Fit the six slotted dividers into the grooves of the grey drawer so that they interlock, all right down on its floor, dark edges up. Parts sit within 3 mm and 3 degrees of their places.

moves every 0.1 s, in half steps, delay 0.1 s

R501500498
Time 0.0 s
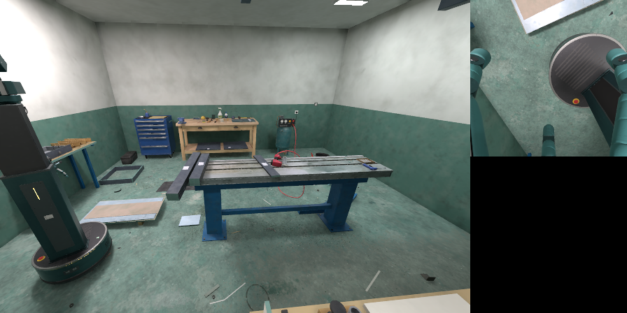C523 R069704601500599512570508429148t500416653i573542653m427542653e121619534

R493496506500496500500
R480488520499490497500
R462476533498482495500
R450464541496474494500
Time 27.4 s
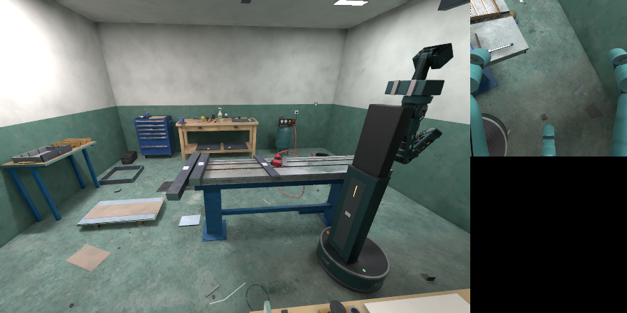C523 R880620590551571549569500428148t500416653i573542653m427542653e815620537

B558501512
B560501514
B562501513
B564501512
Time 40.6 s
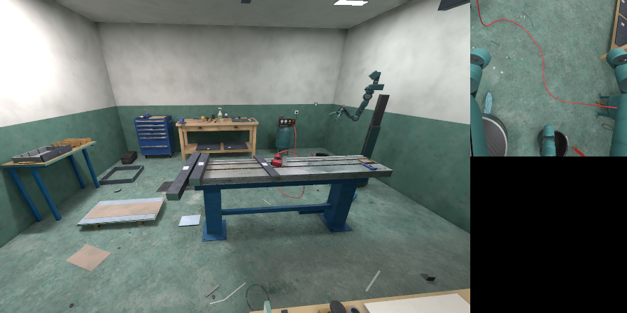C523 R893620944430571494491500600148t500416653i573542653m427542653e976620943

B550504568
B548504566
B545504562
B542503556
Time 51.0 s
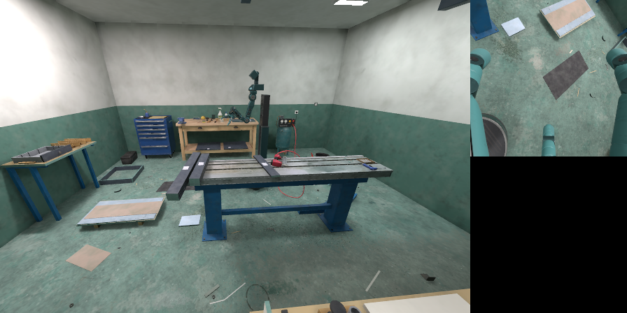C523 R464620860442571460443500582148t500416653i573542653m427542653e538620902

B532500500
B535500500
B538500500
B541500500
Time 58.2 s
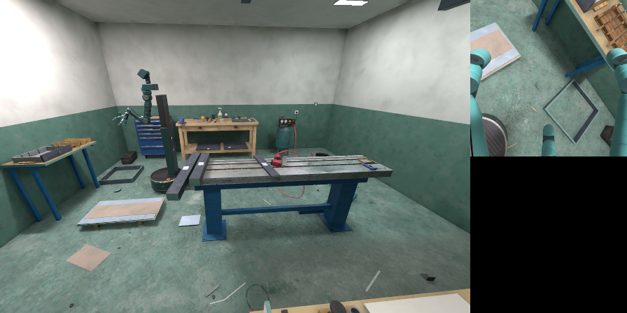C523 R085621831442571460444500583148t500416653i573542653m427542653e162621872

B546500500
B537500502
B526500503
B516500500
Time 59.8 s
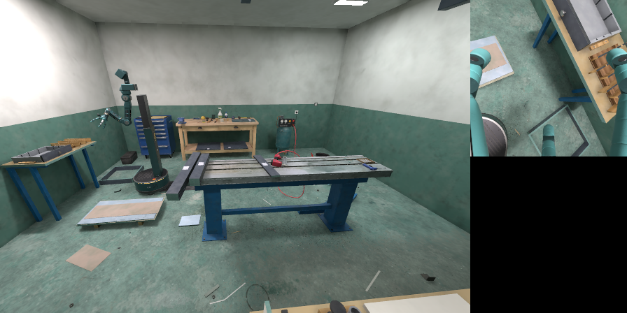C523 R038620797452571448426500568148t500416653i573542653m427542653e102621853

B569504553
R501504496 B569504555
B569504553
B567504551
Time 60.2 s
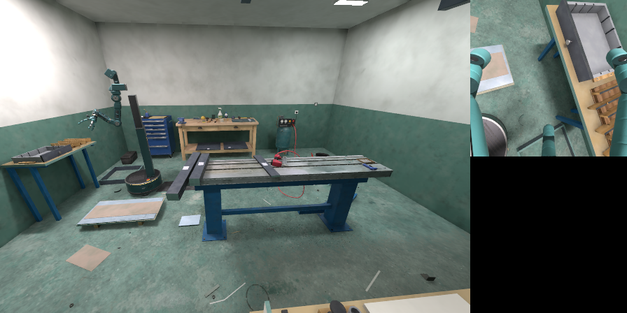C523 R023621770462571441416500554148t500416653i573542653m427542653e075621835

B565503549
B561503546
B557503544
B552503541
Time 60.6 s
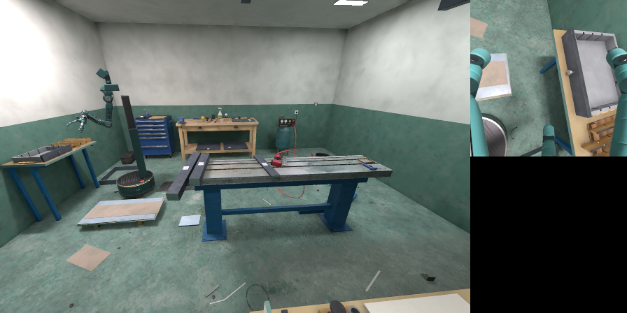C523 R013621742471571436409500541148t500416653i573542653m427542653e054620815

B545502532
B537502527
B529501522
R500498504 B521501515
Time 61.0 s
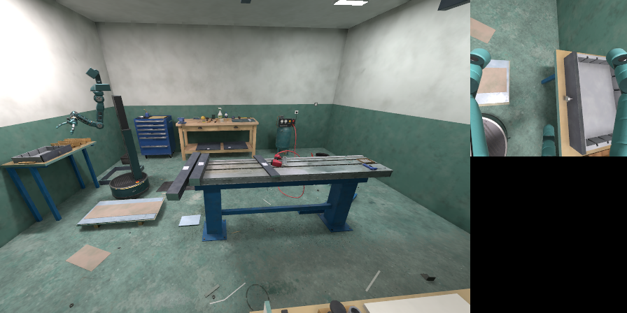C523 R009621723478571433405500531148t500416653i573542653m427542653e043620801

R496498505 B513501509
B506501504
hold
B502501500
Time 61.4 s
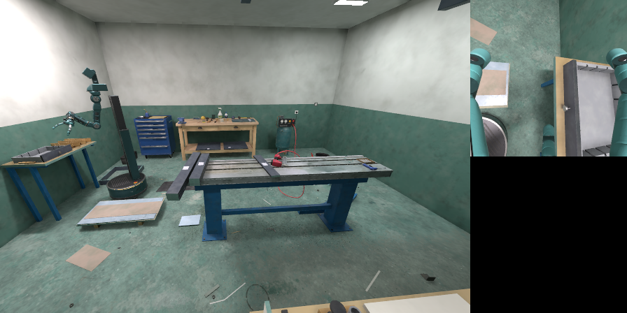C523 R006621718479571433404500529148t500416653i573542653m427542653e040620798

B504501498
B506501495
B508501492
B509501491
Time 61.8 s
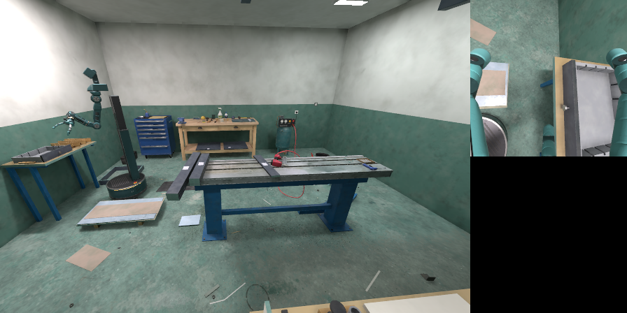C523 R005620718478571433405500530148t500416653i573542653m427542653e038620797

B509501489
B510501489
B510501489
B510501489
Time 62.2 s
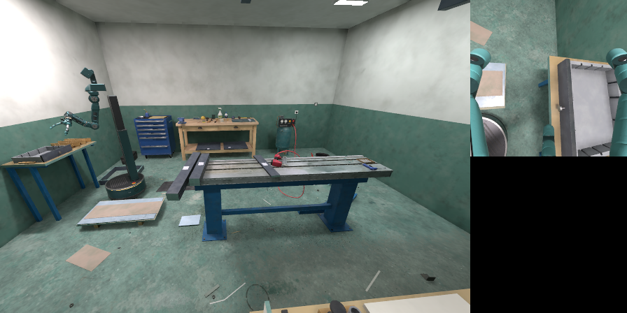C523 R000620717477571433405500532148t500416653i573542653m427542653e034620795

B509501489
B508501490
B507501491
B505501494
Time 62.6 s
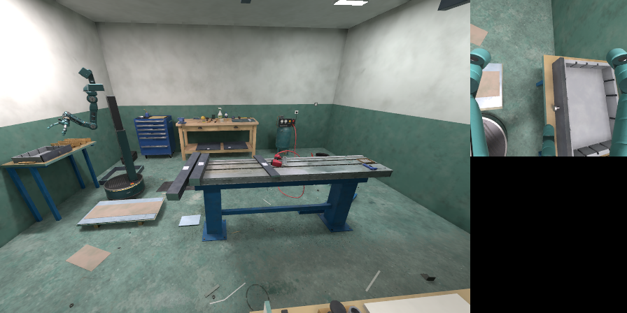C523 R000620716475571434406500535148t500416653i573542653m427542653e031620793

B504501495
hold
hold
hold
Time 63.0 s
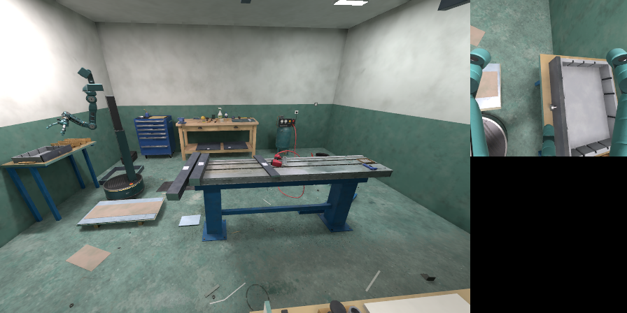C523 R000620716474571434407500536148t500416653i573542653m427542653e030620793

hold
B500500500
hold
hold
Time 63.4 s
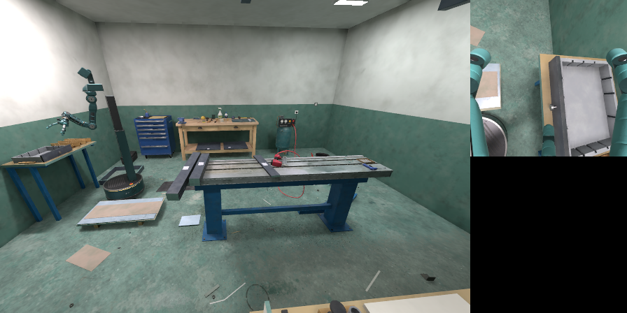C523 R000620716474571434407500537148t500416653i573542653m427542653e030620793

hold
hold
hold
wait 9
R487500517500504500500t500504500i497498500m503498500
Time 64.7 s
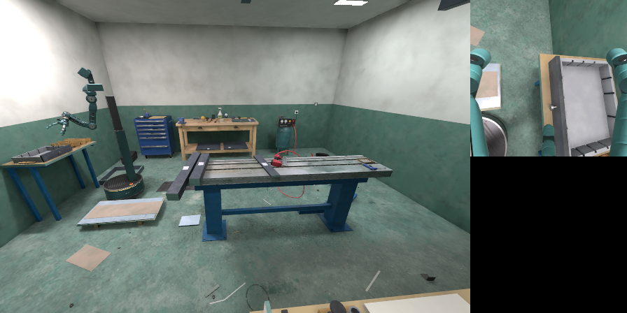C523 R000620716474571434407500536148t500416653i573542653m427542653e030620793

R472502534500510500500t500509500i492495500m508495500
R459504553498516499500t500512500i490494500m510494500
R449504566498522499500t500510500i491495500m509495500
R441504576498524499500t500508500i491495500m509495500
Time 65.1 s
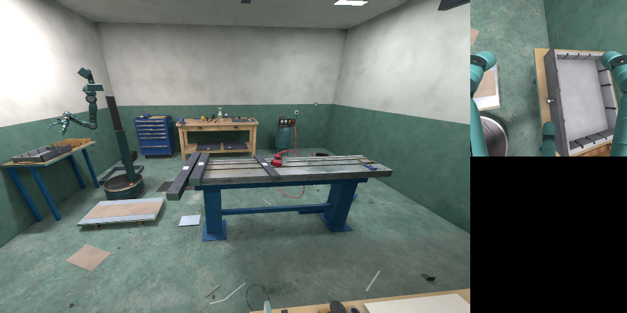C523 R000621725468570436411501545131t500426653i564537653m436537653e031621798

R437504581498526499500t500505500i491495500m509495500
R436506580497526501500t500505500i491495500m509495500
R436508580497526501500t500506500i491495500m509495500
R437508583497526501500t500507500i491495500m509495500
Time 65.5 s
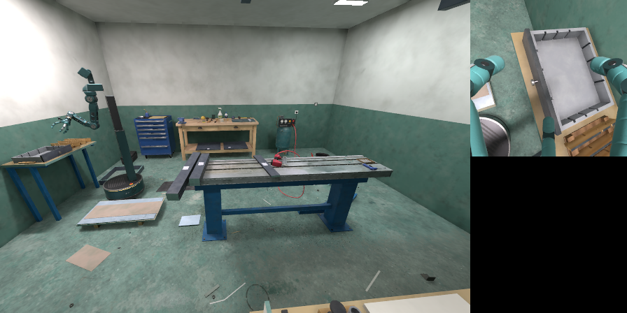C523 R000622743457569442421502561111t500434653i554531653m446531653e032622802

R438506586497524503500t500508500i490494500m510494500
R438506586497524503500t500508500i490494500m510494500
R437506583497524501500t500508500i490494500m510494500
R437506583499524502500t500508500i490494500m510494500
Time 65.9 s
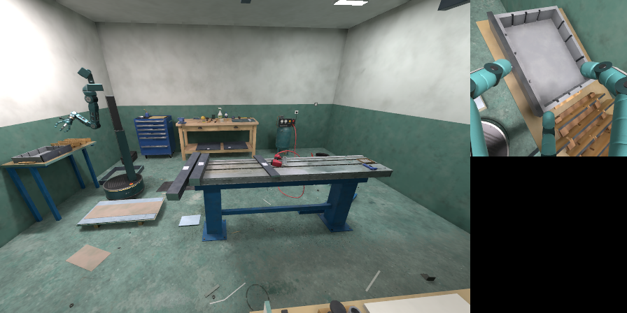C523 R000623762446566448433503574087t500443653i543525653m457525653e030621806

R439504584499524502500t500508500i489494500m511494500
R440502584500524500500t500509500i489494500m511494500
R440502586501522498500t500512500i490494500m510494500
R440500586503520497500t500512500i495497500m505497500
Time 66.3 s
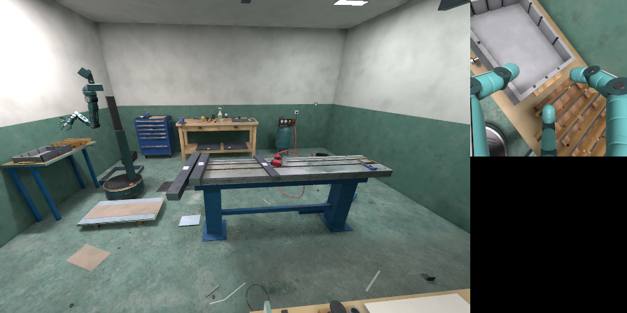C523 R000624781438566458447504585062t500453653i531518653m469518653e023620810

R442500587503520497500t500513500i496498500m504498500
R442498587502522494500t500503499i497498499m503498499
R442496587503522493500t500508498i488493496m512493496
R444494588505520493500t500503500i499500500m501500500
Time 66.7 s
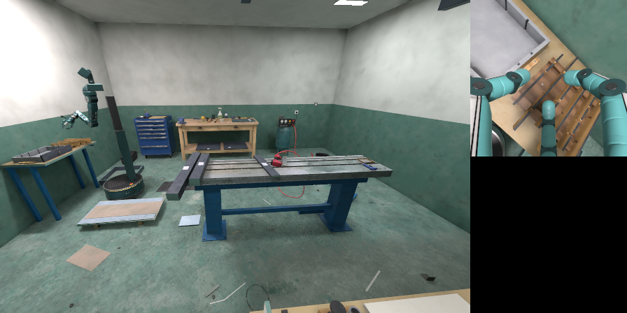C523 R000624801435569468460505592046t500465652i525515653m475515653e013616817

R445494590505518491500t500504500
R445492590506518489500i502501500m498501500
R445492588506518489500t500502500i503502500m497502500
R445492590506520489500
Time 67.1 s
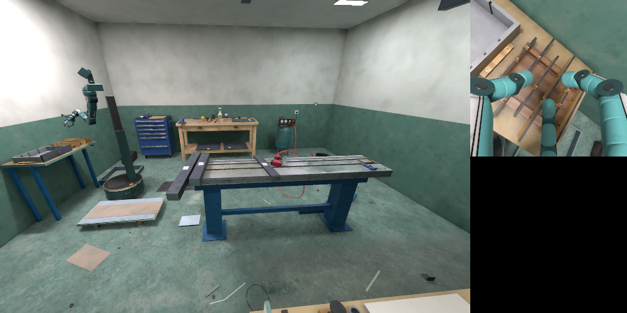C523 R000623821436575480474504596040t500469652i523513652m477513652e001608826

R447494589506518489500i502501501m498501501
R455500579506516489500
R463506565505514491500
R472514545505510493500
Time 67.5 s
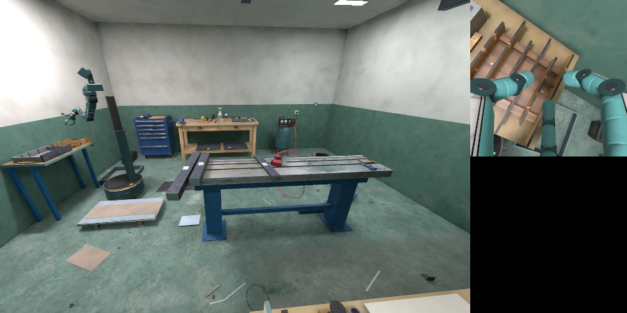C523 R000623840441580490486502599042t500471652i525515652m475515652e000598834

R483518528503506497500
R493514514503504499500
R499508504
R500504500
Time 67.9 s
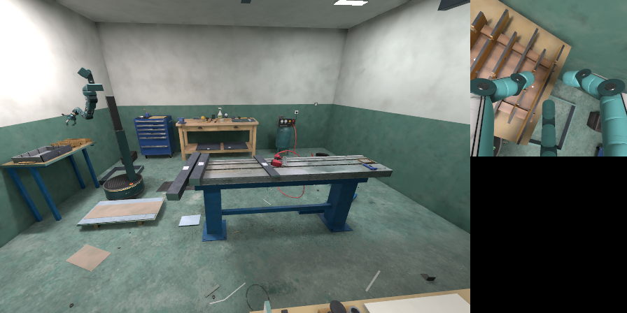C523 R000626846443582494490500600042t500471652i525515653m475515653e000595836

hold
R500500500
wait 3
R499500497
R500498496
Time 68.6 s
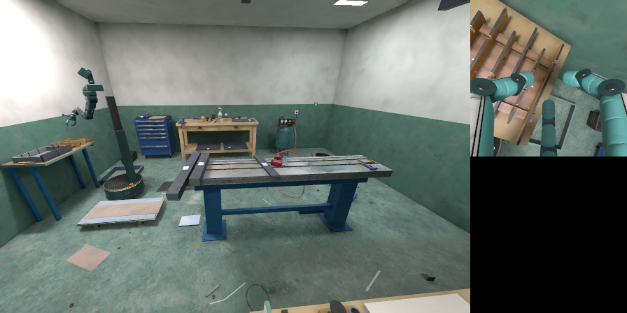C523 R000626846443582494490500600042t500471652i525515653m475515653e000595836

hold
hold
hold
R500504500
R500512500e500510500
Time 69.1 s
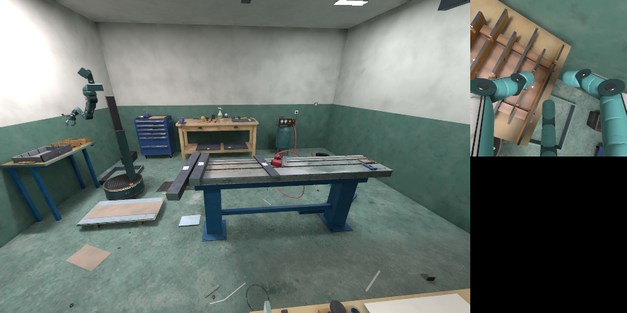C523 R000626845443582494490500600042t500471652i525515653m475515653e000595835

R500522500e500522500
R500532500e500534500
R500540500e500540500
R500550500e500542500
